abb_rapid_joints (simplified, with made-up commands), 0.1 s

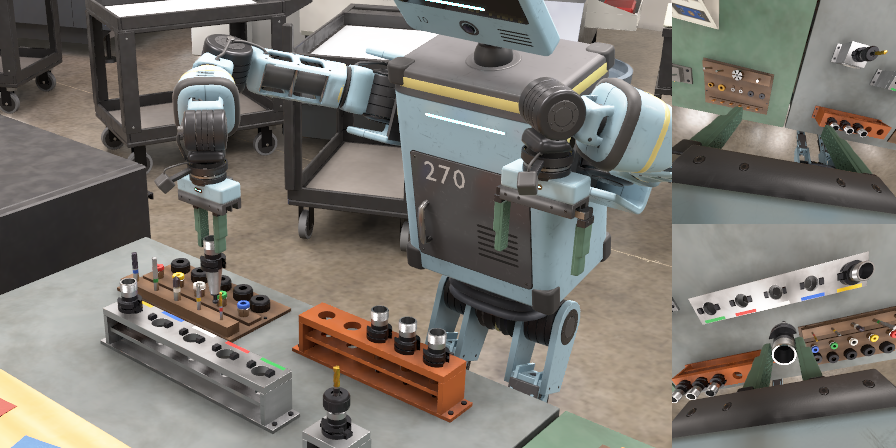R joints 121 43 -111 92 105 -83 45, 501 -263 247, -1 0 -100, 0 -100 0, 32. L joints 130 55 -96 90 -73 108 -143, 457 356 402, 0 0 -100, 0 -100 0, 110. Torso joints 503. Base. Camera 1644 998 1021, -70 -59 -40, -65 76 0
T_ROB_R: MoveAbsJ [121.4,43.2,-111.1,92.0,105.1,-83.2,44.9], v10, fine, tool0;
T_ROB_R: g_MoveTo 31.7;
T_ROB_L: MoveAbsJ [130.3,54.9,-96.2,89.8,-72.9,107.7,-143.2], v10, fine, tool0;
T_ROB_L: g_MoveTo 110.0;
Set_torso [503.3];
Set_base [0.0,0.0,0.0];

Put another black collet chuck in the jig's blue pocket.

T_ROB_R: MoveAbsJ [119.3,42.9,-111.7,82.2,104.8,-83.4,35.7], v400, fine, tool0;
T_ROB_R: g_MoveTo 0.0;
T_ROB_L: MoveAbsJ [130.1,54.9,-96.3,89.7,-72.9,107.5,-143.4], v10, fine, tool0;
Set_base [-0.3,-0.1,0.0];
